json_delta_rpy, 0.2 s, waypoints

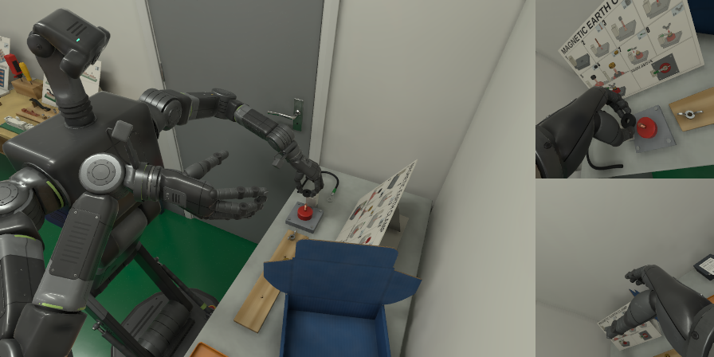R 424 -16 565, 40 90 -13, 90 -42 -14, 96, tips 15 -12 123, 21 106 124, 4 106 125, -13 107 122, -28 104 102. L 405 431 140, 0 0 -100, -98 -17 0, 24, tips 15 -27 124, 24 -66 125, 6 -66 125, -10 -43 56, -22 -42 51. Base. Camera 678 -413 962, -34 67 -66, 89 45 0

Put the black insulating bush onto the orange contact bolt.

{"right": {"position": {"x": -0.2, "y": 0.4, "z": 0.0}, "thumb": {"thumb_x": 0.0, "thumb_y": 0.1, "thumb_z": 0.0}}, "left": {"position": {"x": 0.2, "y": 0.0, "z": -8.2}, "rotation": {"roll": 0.1, "pitch": 0.2, "yaw": -0.1}, "grip": 0.10, "thumb": {"thumb_x": 1.1, "thumb_y": -11.7, "thumb_z": -3.0}, "index": {"index_x": -1.2, "index_y": 7.7, "index_z": -2.0}, "middle": {"middle_x": -0.1, "middle_y": 5.4, "middle_z": -1.8}, "ring": {"ring_x": -0.1, "ring_y": -0.3, "ring_z": -0.2}, "little": {"little_x": 0.7, "little_y": 0.8, "little_z": 0.6}}}
